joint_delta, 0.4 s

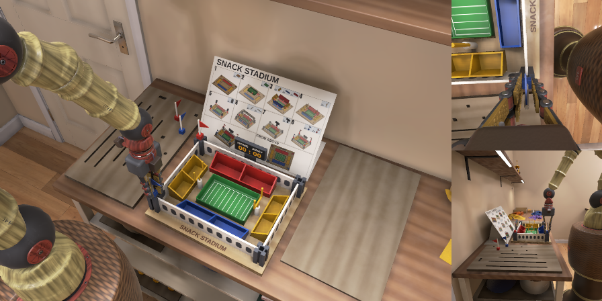R joints 5 -10 42 121 0 28 84, 373 -29 114, 0 0 -100, -100 -2 0, 17. Torso joints 280. Base. Camera -91 -569 1085, 55 34 -76, 51 -86 -1

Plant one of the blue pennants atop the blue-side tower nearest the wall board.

R500499501502499498501512
